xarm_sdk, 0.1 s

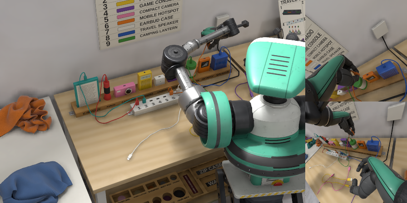R 504 -84 159, -58 59 -56, 81 51 -29, 13, tips 17 27 107, 17 67 108, 7 43 74, -10 40 66, -21 39 59. L 656 69 196, 13 8 -99, -90 -40 -15, 0, tips 11 -42 123, 16 -59 126, 7 -46 63, -10 -43 56, -22 -42 51. Base. Camera -926 533 1324, 73 -9 -67, -12 -99 1
right.set_servo_cartesian([504.4, -84.5, 159.4, -152.5, -50.5, 100.4])
right.set_gripper_position(113)
right.move_thumb(17.2, 27.3, 106.6)
right.move_index(17.4, 67.0, 107.9)
right.move_middle(6.6, 43.2, 73.9)
right.move_ring(-10.3, 40.4, 65.6)
right.move_little(-21.4, 38.9, 59.2)
left.set_servo_cartesian([656.4, 69.3, 195.6, -171.1, 1.4, -66.0])
left.set_gripper_position(0)
left.move_thumb(11.1, -41.8, 123.4)
left.move_index(16.2, -59.1, 125.5)
left.move_middle(6.8, -45.6, 63.0)
left.move_ring(-10.0, -43.3, 55.6)
left.move_little(-21.8, -41.5, 51.2)
base.move(0.0, 0.0, 0.0)

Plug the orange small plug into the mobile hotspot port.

right.set_servo_cartesian([505.4, -85.3, 154.7, -139.7, -52.7, 87.4])
right.set_gripper_position(117)
right.move_thumb(17.2, 27.0, 106.6)
right.move_index(17.4, 67.4, 107.8)
right.move_middle(6.6, 43.2, 74.0)
right.move_ring(-10.4, 40.4, 64.9)
right.move_little(-21.1, 39.0, 59.2)
left.set_servo_cartesian([621.8, 59.3, 199.0, -173.3, -1.5, -70.5])
left.move_thumb(15.4, -51.4, 120.3)
left.move_index(17.8, -48.6, 122.1)
left.move_middle(6.7, -45.5, 63.2)
left.move_ring(-10.1, -43.6, 55.3)
left.move_little(-21.3, -41.2, 51.6)
